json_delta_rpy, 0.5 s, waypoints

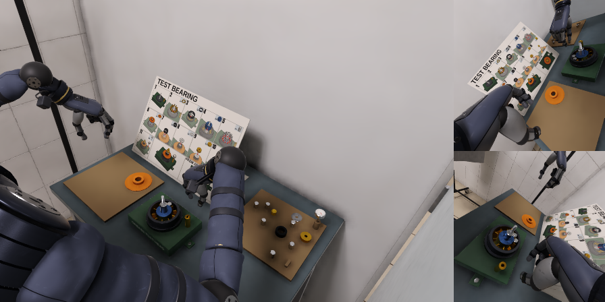R 505 -165 926, 0 0 -100, 21 98 0, 13, tips 15 27 125, 15 66 126, 7 44 72, -10 41 63, -21 40 57. L 484 195 1014, 0 0 -100, -77 63 0, 47, tips 15 -16 125, 24 -78 126, 7 -78 125, -10 -40 66, -21 -39 59. Base. Camera 20 -510 1568, 70 37 -62, 51 -86 6

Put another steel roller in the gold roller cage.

{"right": {"position": {"x": 52.7, "y": -106.7, "z": -23.4}, "rotation": {"roll": 0.1, "pitch": -0.2, "yaw": -24.4}, "grip": 0.14, "thumb": {"thumb_x": 0.1, "thumb_y": -0.4, "thumb_z": 0.0}, "index": {"index_x": -0.3, "index_y": 0.6, "index_z": -0.2}, "middle": {"middle_x": -0.5, "middle_y": -0.4, "middle_z": 2.9}, "ring": {"ring_x": 0.0, "ring_y": 0.0, "ring_z": 2.8}, "little": {"little_x": -0.1, "little_y": -1.1, "little_z": 2.1}}, "left": {"position": {"x": -0.1, "y": -0.1, "z": 0.0}, "thumb": {"thumb_x": -0.1, "thumb_y": -0.1, "thumb_z": 0.0}, "index": {"index_x": 0.0, "index_y": 0.8, "index_z": 0.1}, "middle": {"middle_x": 0.0, "middle_y": -0.1, "middle_z": 0.0}, "ring": {"ring_x": -0.1, "ring_y": -0.4, "ring_z": -0.2}, "little": {"little_x": 0.2, "little_y": 0.0, "little_z": 0.1}}, "base": {"forward": 0.1, "left": 0.0, "turn_left": 0.0}}
